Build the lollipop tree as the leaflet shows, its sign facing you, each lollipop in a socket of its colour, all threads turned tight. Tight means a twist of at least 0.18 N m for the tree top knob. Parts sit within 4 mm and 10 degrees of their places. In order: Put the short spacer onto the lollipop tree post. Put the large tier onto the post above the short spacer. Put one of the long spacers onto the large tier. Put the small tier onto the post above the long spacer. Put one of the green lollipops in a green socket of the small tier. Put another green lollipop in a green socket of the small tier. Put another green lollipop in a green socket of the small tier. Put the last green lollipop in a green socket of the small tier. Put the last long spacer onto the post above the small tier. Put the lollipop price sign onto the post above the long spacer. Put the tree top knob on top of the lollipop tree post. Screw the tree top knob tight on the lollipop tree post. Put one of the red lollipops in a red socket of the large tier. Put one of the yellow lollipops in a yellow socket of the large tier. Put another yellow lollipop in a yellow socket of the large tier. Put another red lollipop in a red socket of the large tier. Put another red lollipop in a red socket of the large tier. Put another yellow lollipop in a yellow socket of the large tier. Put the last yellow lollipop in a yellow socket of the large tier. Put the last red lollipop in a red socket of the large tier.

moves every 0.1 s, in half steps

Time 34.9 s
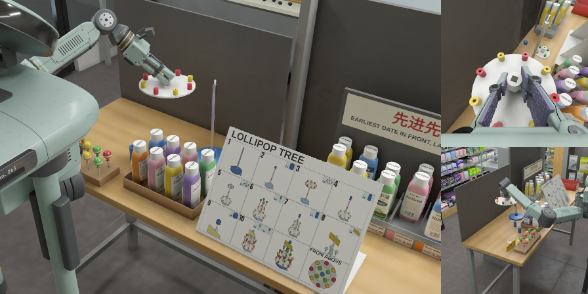C534 R467669605576565495496497400025e361667549

R561416469502506499500
R562420466501506497500
R565424463501508497500e546450512
R570432461502510499500e552452511
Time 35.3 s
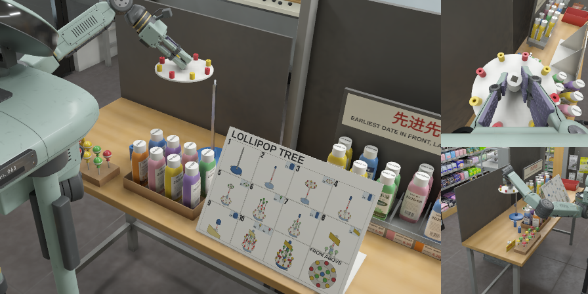C534 R481652598576565492490498400025e371655552

R578450453502512499500e555464514
R584470451501514497500e555478514
R578494453501514497500
R569510457502514499500
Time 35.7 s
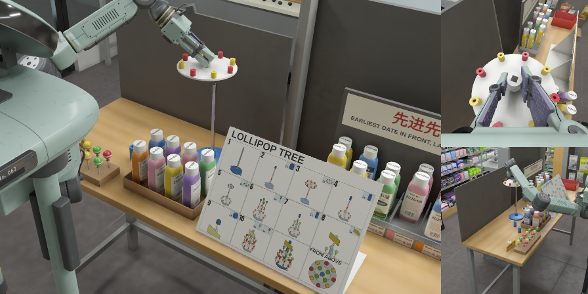C534 R499647587575565484480500402025e383650555

R544520471502508499500
R521524487500504500500
R504514499
R500504500
